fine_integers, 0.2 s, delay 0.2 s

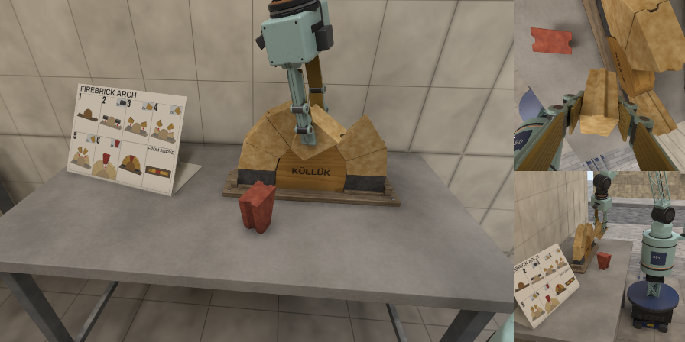R 357 -452 263, -26 -8 -96, -45 -87 19, 54. Camera 432 149 514, 8 -84 -53, -100 -9 0
35718,-45193,26295,28864,-7272,-3466,5416

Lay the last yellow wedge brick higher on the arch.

29166,-52978,27781,30414,-2985,-4806,4149
